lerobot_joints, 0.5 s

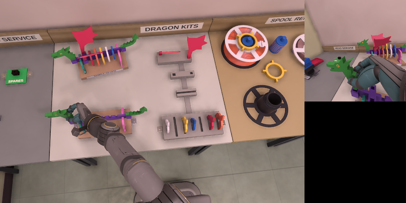R joints -41 26 -7 104 134 15 -71, 497 393 149, 1 80 -60, 100 -2 -1, 7, tips 13 29 104, 17 49 105, 3 50 105. Torso joints 503. Base. Camera 213 139 981, 35 -6 -93, -11 -99 3
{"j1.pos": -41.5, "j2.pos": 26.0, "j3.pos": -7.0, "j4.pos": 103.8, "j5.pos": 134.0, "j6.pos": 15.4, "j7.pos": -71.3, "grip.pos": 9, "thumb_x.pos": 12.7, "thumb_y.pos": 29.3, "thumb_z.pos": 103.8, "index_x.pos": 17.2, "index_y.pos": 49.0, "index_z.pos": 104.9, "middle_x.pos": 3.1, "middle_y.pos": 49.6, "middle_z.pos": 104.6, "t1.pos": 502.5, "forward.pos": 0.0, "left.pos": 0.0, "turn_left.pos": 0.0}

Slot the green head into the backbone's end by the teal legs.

{"j1.pos": -43.6, "j2.pos": 28.1, "j3.pos": -9.6, "j4.pos": 104.2, "j5.pos": 138.8, "j6.pos": 18.5, "j7.pos": -74.4, "grip.pos": 0, "thumb_x.pos": 14.0, "thumb_y.pos": 41.1, "thumb_z.pos": 99.5, "index_x.pos": 16.8, "index_y.pos": 41.3, "index_z.pos": 102.0, "middle_x.pos": 3.4, "middle_y.pos": 46.6, "middle_z.pos": 103.5, "t1.pos": 502.5, "forward.pos": -0.1, "left.pos": 0.1, "turn_left.pos": 0.0}
